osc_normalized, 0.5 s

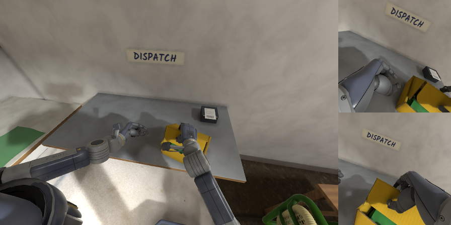R 499 34 200, 47 33 -82, 88 -9 47, 24, tips 17 20 124, 15 73 125, 7 44 68, -10 41 60, -22 40 55. L 489 207 196, 45 -72 -53, -85 -53 0, 5, tips 15 -32 124, 15 -61 125, 7 -43 74, -10 -40 66, -22 -39 60. Base. Head 10 42. Camera 114 16 686, 73 13 -67, 17 -98 0

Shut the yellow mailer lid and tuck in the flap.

[0.002, -0.002, -0.084, -0.006, -0.067, 0.001, 0.25, -0.005, -0.067, 0.002, -0.001, 0.047, 0.000, 0.000, -0.002, 0.037, 0.001, -0.004, 0.029, -0.003, -0.003, 0.021, 0.000, 0.000, 0.000, 0.000, 0.000, 0.000, 0.90, 0.000, 0.000, 0.000, 0.000, 0.000, 0.000, 0.000, 0.000, 0.000, 0.000, 0.000, 0.000, 0.000, 0.000, 0.000, 0.000, 0.000, 0.000, 0.000, 0.000]
